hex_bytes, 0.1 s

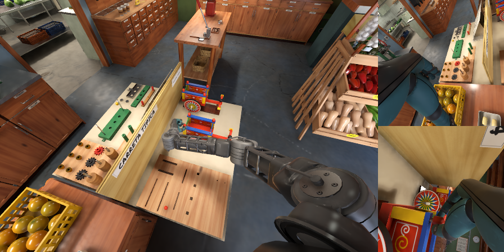R -32 742 531, 68 54 49, -56 -3 83, 6, tips 16 32 125, 16 61 126, 7 45 65, -10 42 58. L -463 265 -193, 0 100 0, 33 0 -94, 96, tips 15 12 123, 21 -106 124, 4 -106 125, -13 -107 122. Base. Head -48 55. Camera 1806, 0 81 58, 100 0 0

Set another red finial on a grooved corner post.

8167FD812800800800FFF800800800800800800800800800800800800800800800800800800000800800800800800800800800800800800800800800800800800
